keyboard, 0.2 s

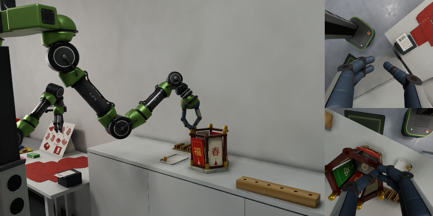R 130 297 1447, 4 100 -1, -97 4 24, 0, tips 0 -9 145, 12 5 145, -12 5 145. L -606 350 1738, -1 100 -9, -6 9 99, 19, tips 0 19 145, 12 -18 147, -12 -18 146. Base. Camera 509, 0 14 99, 100 3 0

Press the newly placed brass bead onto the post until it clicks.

R> d2 r14 thumb 0 1 -1 index 0 1 0 middle 0 2 1 L> d2
